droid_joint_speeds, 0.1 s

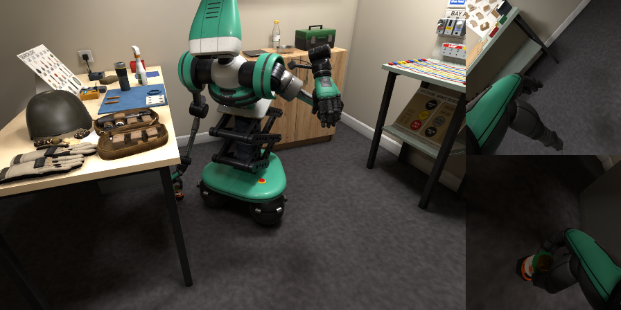R joints 0 15 -1 59 -42 -24 108, 228 -404 128, -6 11 -99, 48 -87 -12, 33, tips 16 21 124, 24 71 126, 6 68 125, -10 43 56, -22 42 51. L joints 0 50 83 141 69 -116 29, 347 477 821, 0 1 -100, -85 -53 0, 96, tips 15 12 123, 21 -106 124, 4 -106 125, -12 -107 122, -28 -104 102. Torso joints 21. Base. Camera 1262 663 1207, -74 -44 -51, -49 87 -5

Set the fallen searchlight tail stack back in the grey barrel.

[-0.03, 0.00, 0.00, 0.04, 0.01, -0.02, -0.01, 0.81, 0.000, 0.000, 0.000, 0.000, 0.000, 0.000, 0.000, 0.000, 0.000, 0.000, 0.000, 0.000, 0.000, 0.000, 0.000, 0.00, -0.02, 0.01, 0.00, 0.00, 0.00, -0.02, 0.00, 0.000, 0.000, 0.000, 0.000, 0.000, 0.000, 0.000, 0.000, 0.000, 0.000, 0.000, 0.000, 0.000, 0.000, 0.000, 0.000, -0.023, 0.023, 0.00]
